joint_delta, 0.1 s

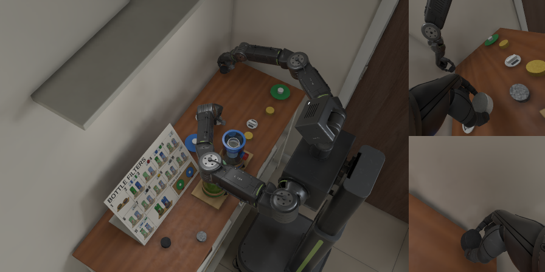R joints 87 47 -111 50 95 -34 15, 679 -441 75, 0 0 -100, 99 -13 0, 24, tips 13 14 104, 12 63 105, 5 38 53, -9 35 47, -18 34 43. L joints 80 2 -94 62 101 -48 -30, 542 -145 89, 0 0 -100, -13 99 0, 23, tips 13 -15 104, 12 -65 105, 5 -37 55, -9 -35 49, -18 -34 45. Torso joints 706. Base. Camera 21 826 1704, 28 -45 -85, -85 -53 0

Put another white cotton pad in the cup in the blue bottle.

R502501499502498499502485t500513498i501487498m500500500r500500500l500500500 L581564499634505479598485t500492499i501508499m500500500r500500499l500500500 B500500500
